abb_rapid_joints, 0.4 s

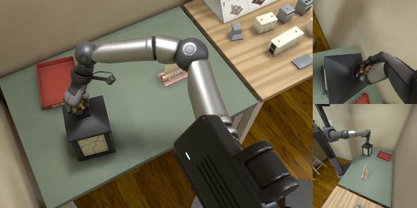R joints 134 65 35 83 -44 -62 -61, 500 -321 1055, -5 -9 -99, 50 86 -10, 18, tips 14 24 104, 18 53 105, 3 55 105, -10 49 102. Torso joints 837. Base. Camera 158 178 2002, 10 -50 -86, -98 -18 -1
MoveAbsJ [134.2,65.5,35.3,83.4,-44.4,-61.7,-61.3], vmax, fine, tool0;
g_MoveTo 17.8;
Set_thumb [13.7,23.8,103.8];
Set_index [18.0,53.2,105.2];
Set_middle [3.2,55.2,105.2];
Set_ring [-10.4,49.2,102.0];
Set_torso [837.1];
Set_base [0.0,0.0,0.0];

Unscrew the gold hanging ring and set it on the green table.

MoveAbsJ [116.1,49.5,45.1,56.9,-33.9,-94.3,-117.2], vmax, fine, tool0;
g_MoveTo 3.3;
Set_thumb [10.2,34.5,100.0];
Set_index [17.3,44.1,102.5];
Set_middle [3.7,48.0,102.6];
Set_ring [-10.4,49.4,102.0];
Set_base [0.0,-0.1,0.0];
